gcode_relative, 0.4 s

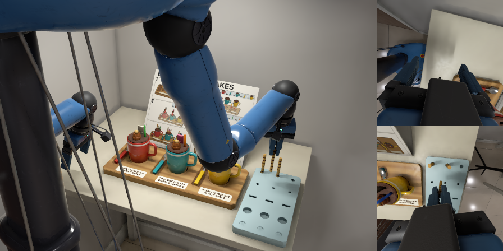R 569 -255 159, 13 6 -99, 46 -89 1, 8. L 216 294 102, -7 27 -96, 97 24 0, 94. Base. Camera -432 -582 843, 72 47 -51, 56 -83 3

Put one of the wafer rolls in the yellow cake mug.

T1 G91 G1 X-64.5 Y61.5 Z33.9 A0.0 B0.0 C0.0 S8.7
